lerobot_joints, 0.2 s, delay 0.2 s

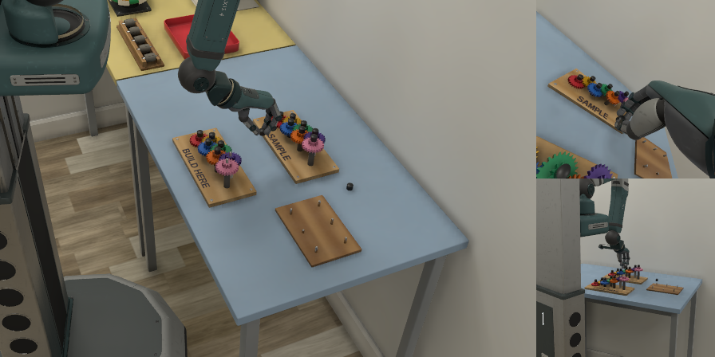R joints -12 66 129 -63 0, 464 100 116, 18 4 -98, 96 20 19, 6, tips 16 38 122, 24 59 124, 7 59 124. Torso joints 825. Base. Camera 280 -1133 1096, 12 73 -67, 99 -12 6
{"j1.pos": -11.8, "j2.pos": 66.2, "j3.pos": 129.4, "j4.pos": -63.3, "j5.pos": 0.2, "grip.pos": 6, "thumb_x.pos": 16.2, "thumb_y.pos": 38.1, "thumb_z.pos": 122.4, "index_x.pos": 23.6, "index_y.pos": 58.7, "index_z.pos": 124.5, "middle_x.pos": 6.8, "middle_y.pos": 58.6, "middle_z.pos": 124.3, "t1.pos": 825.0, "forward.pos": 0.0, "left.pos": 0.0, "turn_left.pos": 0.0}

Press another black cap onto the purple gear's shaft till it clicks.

{"j1.pos": -7.9, "j2.pos": 72.5, "j3.pos": 138.0, "j4.pos": -79.4, "j5.pos": -0.1, "grip.pos": 0, "thumb_x.pos": 17.5, "thumb_y.pos": 57.0, "thumb_z.pos": 114.4, "index_x.pos": 21.5, "index_y.pos": 48.0, "index_z.pos": 120.5, "middle_x.pos": 6.1, "middle_y.pos": 49.0, "middle_z.pos": 119.9, "t1.pos": 825.0, "forward.pos": 0.0, "left.pos": 0.0, "turn_left.pos": 0.0}
